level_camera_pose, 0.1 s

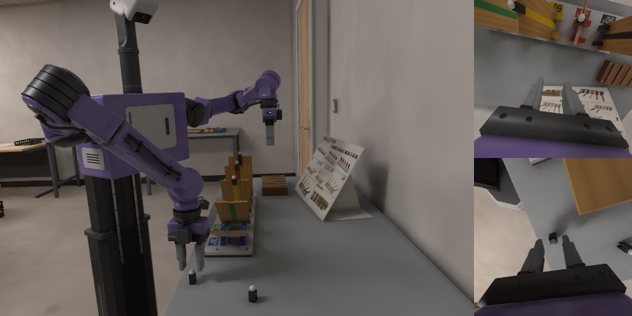R -137 420 769, 0 100 0, 98 0 -18, 37. L 114 174 1196, 0 100 0, 8 0 100, 38. Base. Camera 472, -1 19 98, 100 5 0
R466605442500600500598500482037 L528543549500600500508500600038 B500500500

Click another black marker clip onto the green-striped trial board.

R466610443500600500600500495037
